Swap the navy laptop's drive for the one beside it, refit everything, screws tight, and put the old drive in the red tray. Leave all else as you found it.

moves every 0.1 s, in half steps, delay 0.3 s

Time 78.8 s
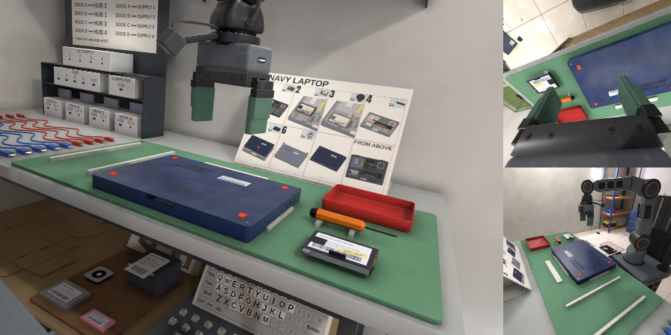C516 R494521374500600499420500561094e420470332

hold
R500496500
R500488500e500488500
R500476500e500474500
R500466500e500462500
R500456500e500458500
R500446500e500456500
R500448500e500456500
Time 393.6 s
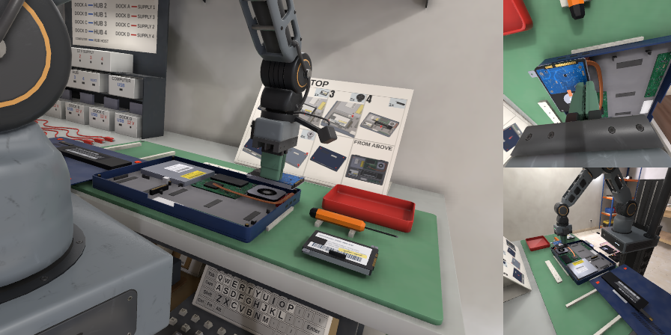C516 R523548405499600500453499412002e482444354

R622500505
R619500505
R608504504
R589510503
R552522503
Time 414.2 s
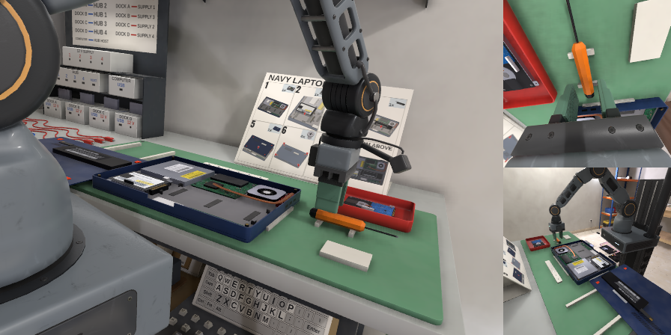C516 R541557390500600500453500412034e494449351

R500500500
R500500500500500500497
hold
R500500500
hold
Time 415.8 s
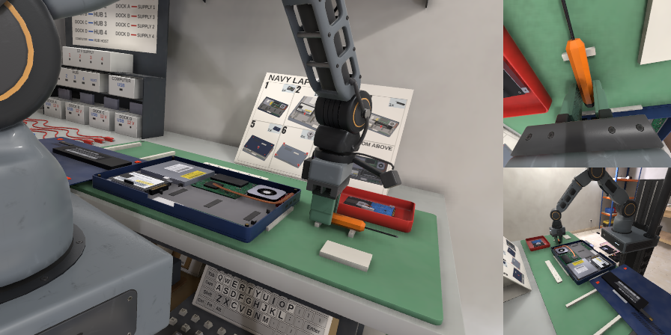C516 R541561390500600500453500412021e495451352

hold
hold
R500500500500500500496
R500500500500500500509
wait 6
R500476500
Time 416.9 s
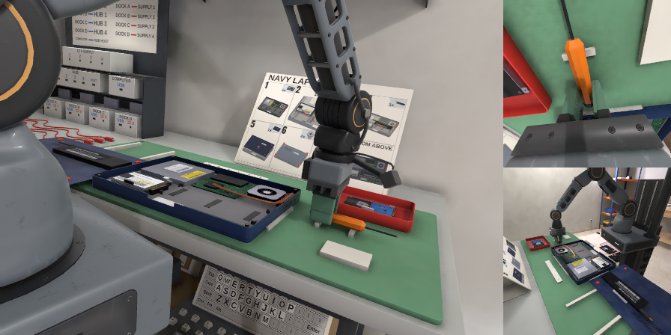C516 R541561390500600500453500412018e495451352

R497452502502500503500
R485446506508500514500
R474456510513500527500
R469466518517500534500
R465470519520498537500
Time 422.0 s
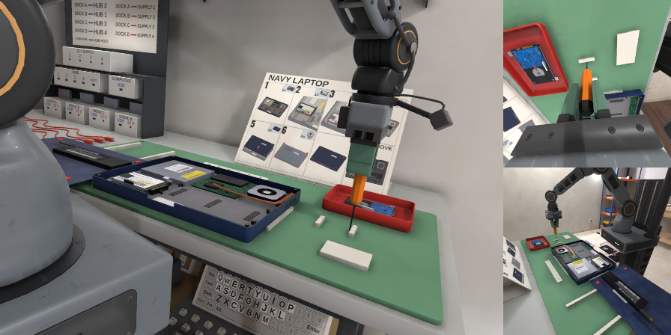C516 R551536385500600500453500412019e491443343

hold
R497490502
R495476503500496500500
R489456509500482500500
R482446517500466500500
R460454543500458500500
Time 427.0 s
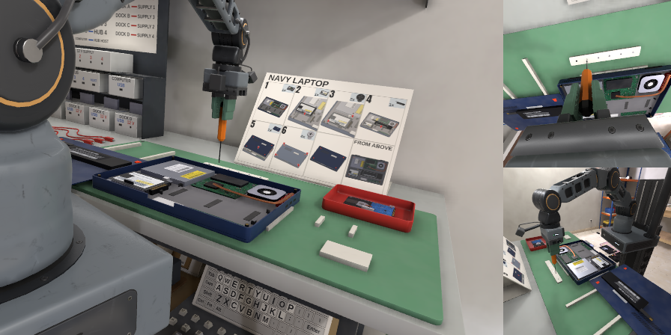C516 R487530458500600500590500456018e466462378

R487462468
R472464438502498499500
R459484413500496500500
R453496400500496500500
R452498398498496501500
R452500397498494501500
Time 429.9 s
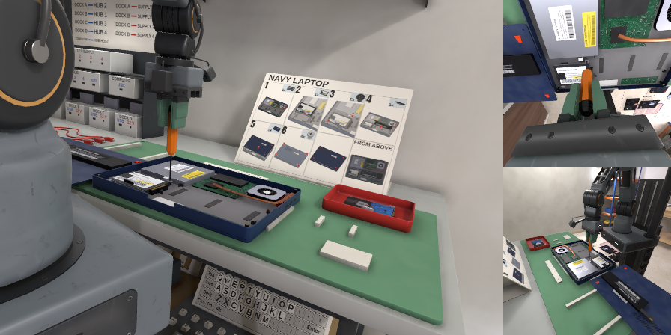C516 R466531413500600500593500463018e454430345

R498502501500550500500
R499504503500594500500
R499504503500618500500
R500506504500622500500
R500506504500624500500
R500506504500624500500
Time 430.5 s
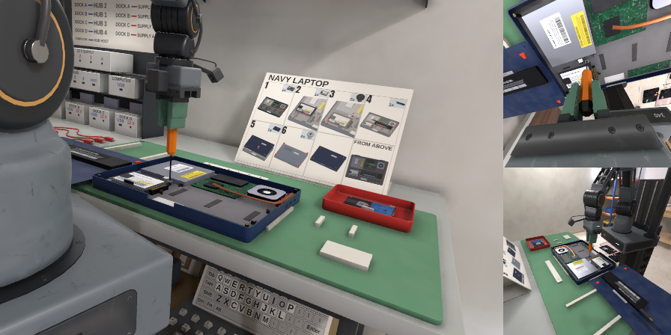C516 R465531413500600500568500426018e454430346

R502506503500624500500
R502506503500624500500
R504506503500624500500
R504506503500624500500
R505506502500622500500
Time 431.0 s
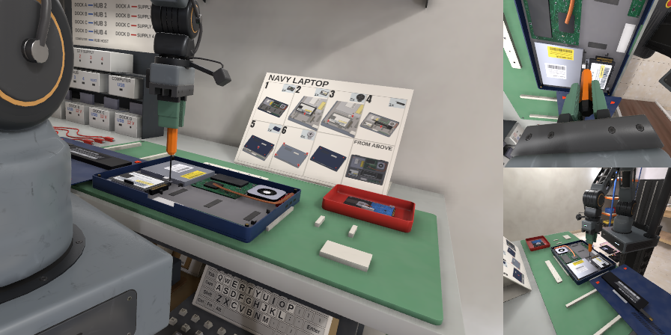C516 R465531414500600500463500407018e454431347

R505506502500624500500
R504506500500624500500
R506506499500624500500
R505506497500624500500
R505506497500624500500
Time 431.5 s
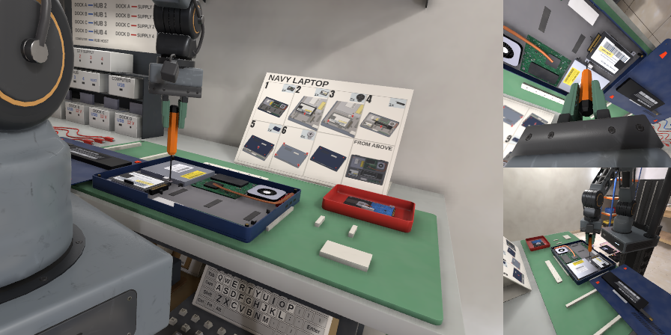C516 R466531415500600500402500482018e455431347

R503506496500622500500
R503506496500622500500
R502506495500624500500
R500506496500624500500
R500506496500624500500
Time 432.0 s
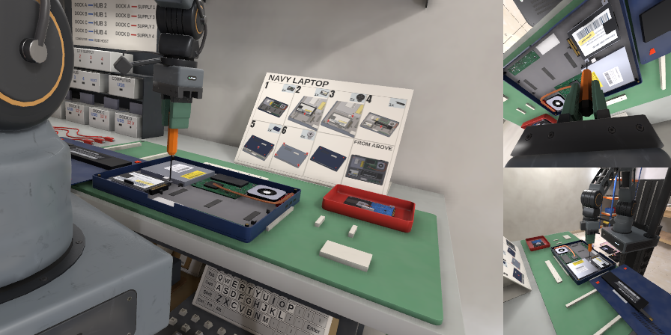C516 R467531414500600500450500587018e455431347

R498506497500624500500
R498506497500624500500
R496506497498624501500
R497506499498624501500
R497506499500614500500
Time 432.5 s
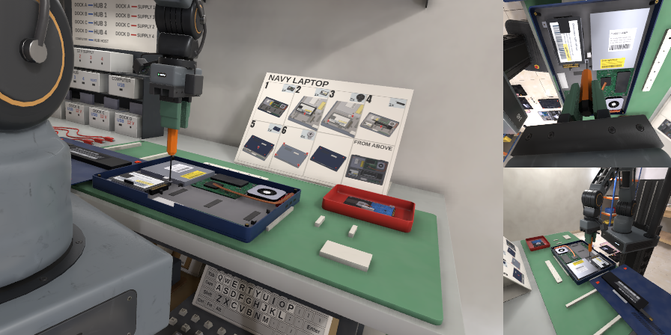C516 R467531413500600500557500582018e455430346

R497506499500574500500
hold
hold
hold
R500498500
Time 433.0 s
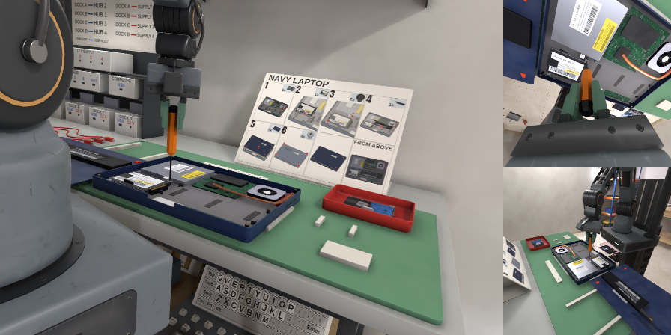C516 R466531413500600500600500510018e454430346

R500494500500492500500
R502492499500450500500
R503496501500404500500
R504500503500382500500
R504500503500378500500
R504498503500378500500
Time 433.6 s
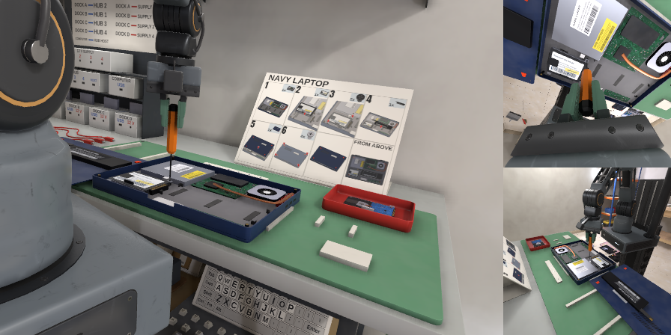C516 R466530413500600500595500531018e454430345

R504500503502378499500
R502500503502378499500
R500500504499376498500
R500500504499376498500
R499500503500378500500
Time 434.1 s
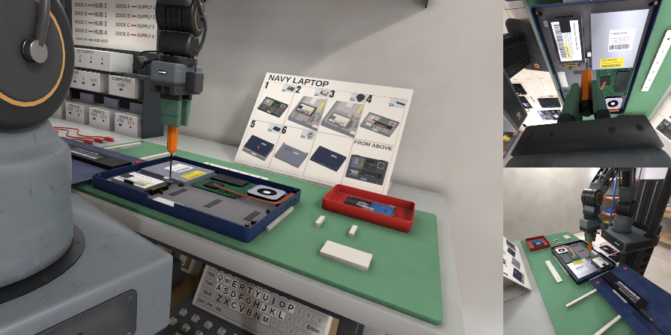C516 R467530413500600500514500599018e455430345

R497500502500378500500
R497500502500376500500
R497500502500376500500
R497498502500378500500
R496498500499378498500
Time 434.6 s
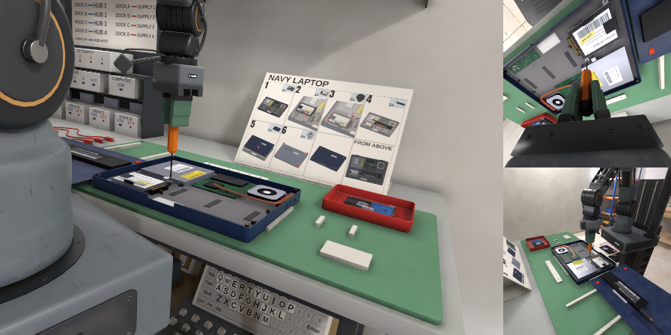C516 R467530414500600500417500556018e455431346

R496500500501376497500
R497500499500376500500
R498500497500378500500
R498500497500378500500
R498500497500376500500
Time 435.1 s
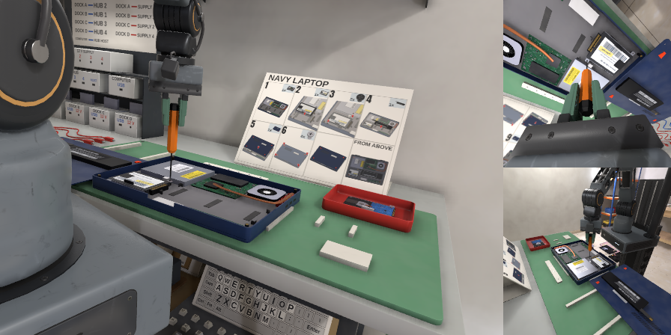C516 R466530415500600500409500460018e454431346

R498500497500376500500
R500500496500378500500
R500500496500378500500
R503500496502378499500
R503500496502376499500
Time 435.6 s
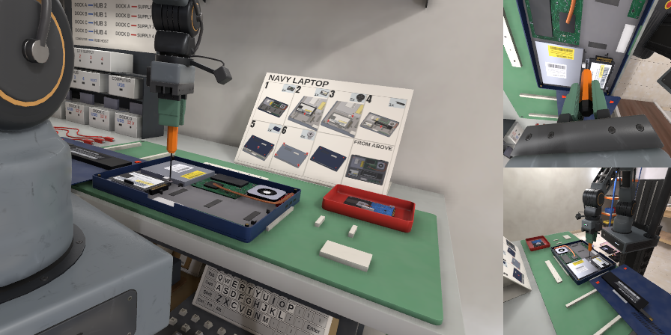C516 R465530414500600500508500400018e454430346

R503500496500384500500
R502504499500426500500
R503508501500480500500
R500506500500546500500
R498504501500594500500
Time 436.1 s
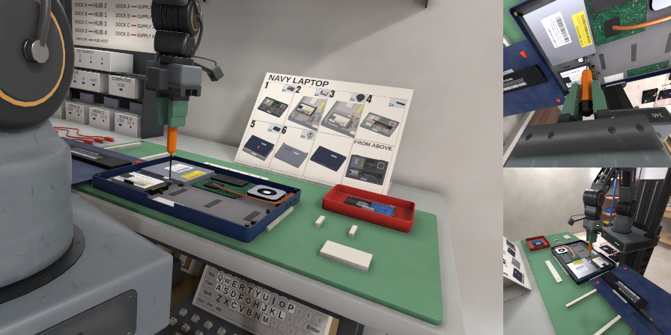C516 R466530413500600500591500458018e454430345

R497504504500618500500
R497506504500622500500
R498506505500624500500
R500506504500624500500
R503506505501624502500
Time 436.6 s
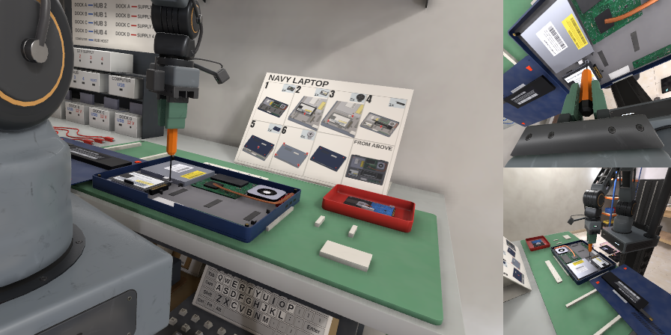C516 R465531413500600500549500413018e454431346

R502506503501624502500
R502506503500624500500
R504506503500624500500
R505506502500624500500
R505506502501624502500
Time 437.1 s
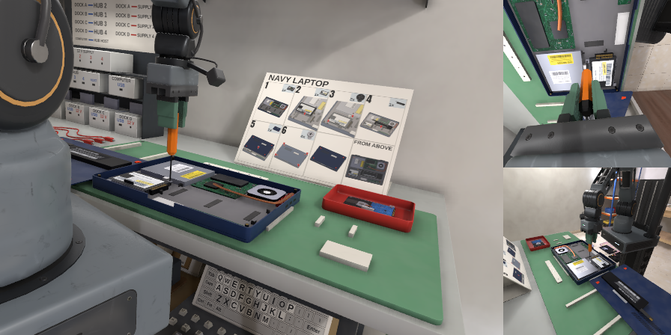C516 R465531414500600500452500412018e454431347

R505506502500624500500
R504506500500624500500
R503506498500624500500
R505506497500624500500
R503506496500622500500
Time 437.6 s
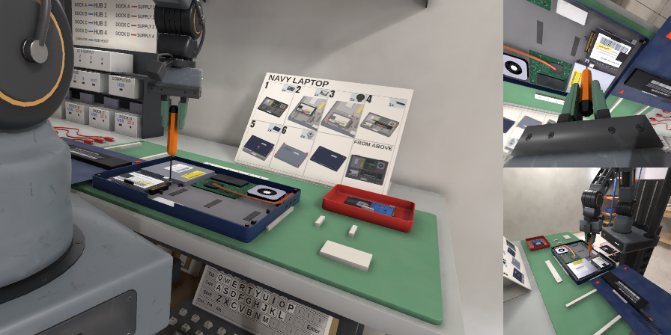C516 R466531415500600500401500516018e455431347

R503506496500622500500
R503506496500624500500
R500506496500624500500
R500506496500624500500
R498506497500624500500
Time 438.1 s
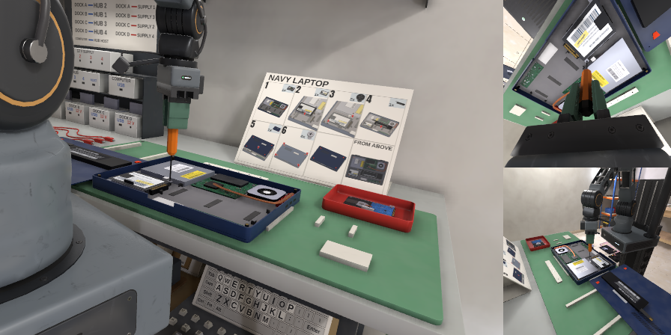C516 R467531414500600500471500596018e455431346

R498506497498624501500
R496506497498624501500
R496506497500624500500
R497506499500614500500
R498506501500574500500
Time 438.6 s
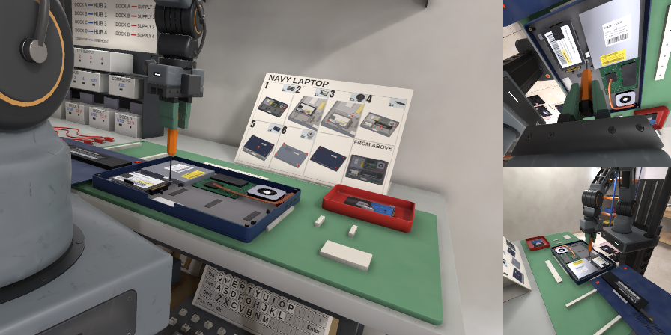C516 R467531413500600500574500567018e455430346

hold
hold
R500506500
R500504500500500500500
R500500500
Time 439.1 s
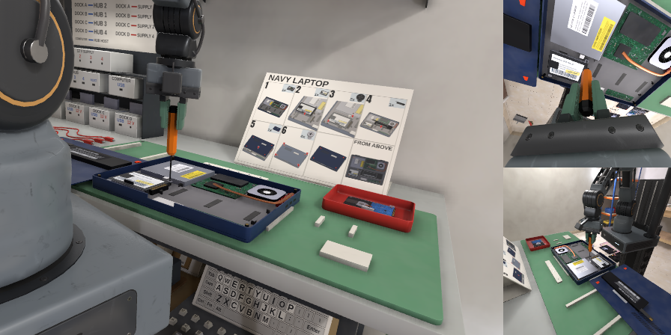C516 R466531413500600500600500507018e455430346

R500494500500492500500
R502492499500450500500
R503494501500404500500
R504500503499380498500
R504500503499378498500
R504500503500378500500
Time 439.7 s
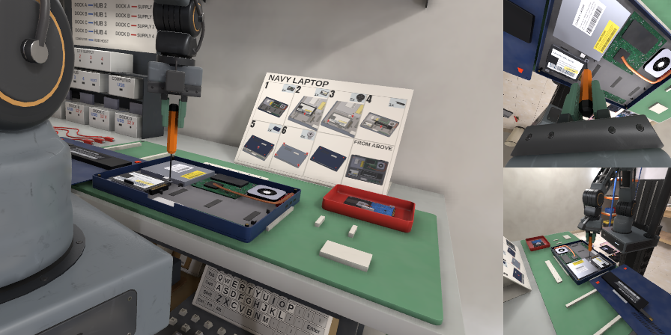C516 R466530413500600500591500541018e455430345

R502500503500376500500
R502500503500376500500
R500500504500378500500
R499500503500378500500
R499500503500376500500
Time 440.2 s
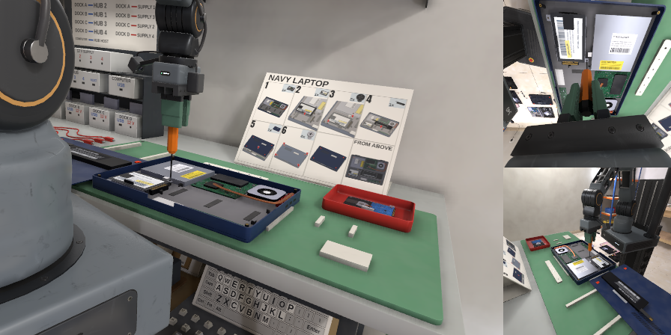C516 R467530413500600500514500599018e455430346

R497500504500376500500
R497500504500378500500
R497500502499378498500
R496498500501376497500
R496498500500376500500
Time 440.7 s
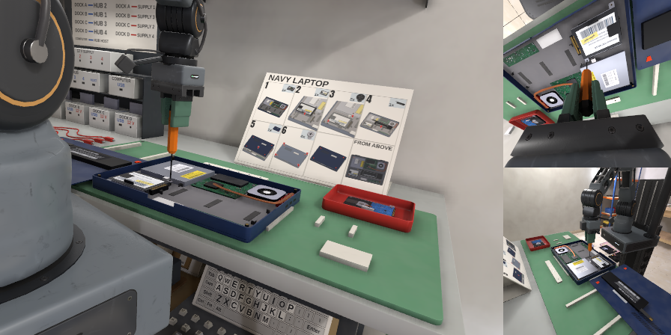C516 R467530414500600500417500556018e455431346

R497500499500376500500
R497500499500378500500
R496500497500378500500
R498500497500378500500
R498500497500376500500
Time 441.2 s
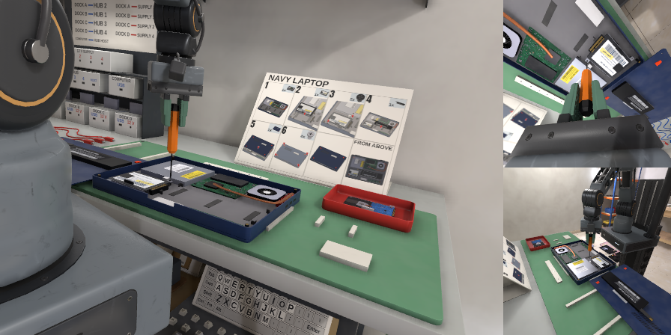C516 R466530415500600500420500440018e454431346

R498500497500376500500
R500500496502376499500
R502500495502378499500
R503498496499378498500
R503500496499378498500
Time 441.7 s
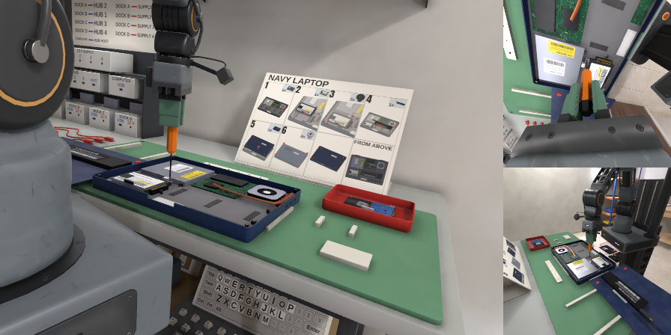C516 R465530414500600500519500402018e454430346

R502500499500384500500
R502504499500426500500
R502508499500480500500
R498508501500544500500
R498504501501594502500
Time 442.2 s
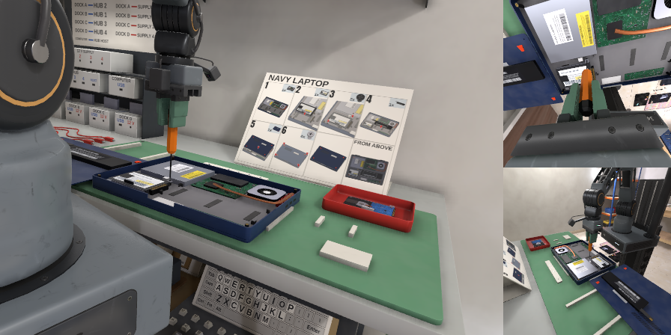C516 R466530413500600500592500461018e454430345

R497504504501620502500
R497506504500624500500
R498506505500624500500
R500506504501626502500
R503506505501626502500
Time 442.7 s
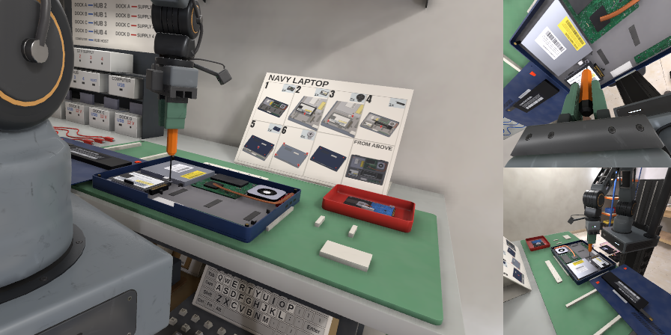C516 R465531413500600500539500408018e454431346

R503506505500624500500
R502506503500624500500
R504506503500626500500
R505506502500626500500
R505506502500626500500
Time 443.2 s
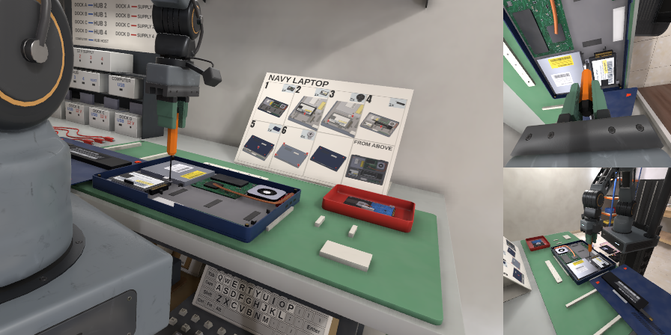C516 R465531414500600500435500424018e454431347

R504506500500626500500
R504506500500624500500
R503506498500624500500
R503506498500626500500
R503506496500626500500
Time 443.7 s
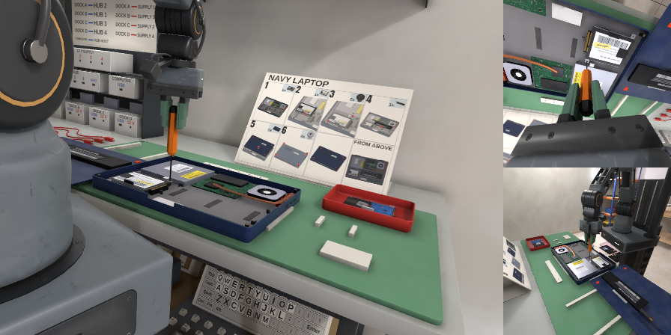C516 R467531415500600500404500526018e455431347

R503506496500624500500
R502506495500624500500
R500506496500626500500
R500506496500626500500
R498506497500624500500
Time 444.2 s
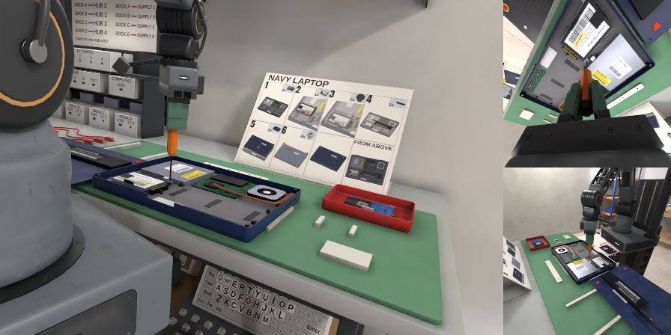C516 R467531414500600500481500598018e455431346

R498506497498624501500
R496506497498626501500
R496506497500626500500
R496506497500616500500
R497506499500576500500
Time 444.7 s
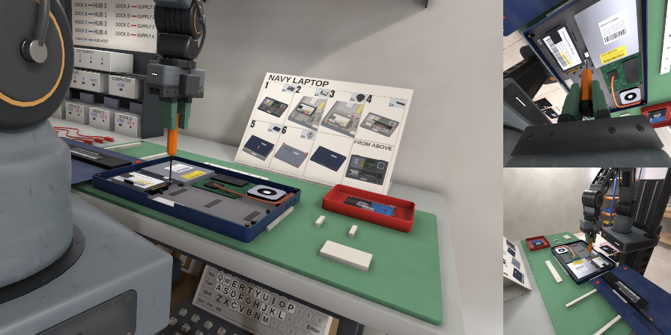C516 R467531413500600500581500559018e455431346

hold
hold
hold
R500498500
R500494500500494500500
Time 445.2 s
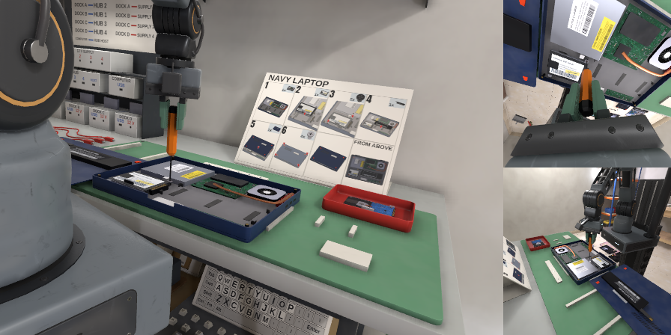C516 R466531413500600500600500508018e454430346

R503492501500452500500
R503496501500406500500
R504500503500382500500
R504500503500378500500
R504500503500376500500
R504500503499376498500
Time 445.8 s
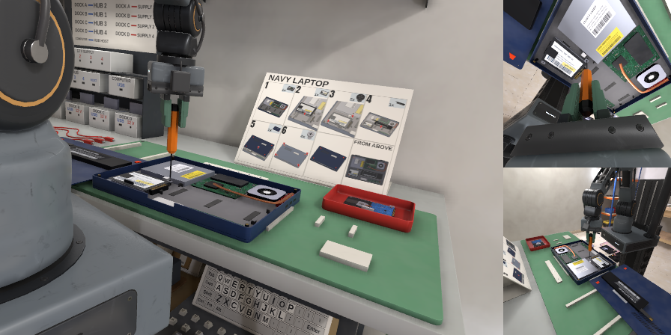C516 R467530413500600500586500550018e454430345

R502500503499378498500
R499498503500378500500
R499500503500376500500
R499500503500376500500
R497500504500378500500
